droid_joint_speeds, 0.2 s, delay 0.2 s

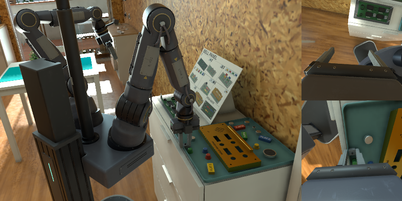R joints -21 14 -60 144 -13 18 -80, 221 -325 835, 0 0 -100, 82 -57 -1, 25. L joints 1 -15 13 111 -11 72 -19, 335 212 1123, 27 -15 -95, -50 -86 0, 110. Torso joints 486. Base. Camera -556 -874 1493, 66 62 -43, 66 -75 -7

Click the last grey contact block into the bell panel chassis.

[-0.03, 0.01, -0.02, 0.02, -0.01, -0.03, 0.02, 1.00, 0.00, 0.00, 0.00, 0.00, 0.00, 0.00, 0.00, 0.00, 0.000, 0.000, 0.000, 0.00]
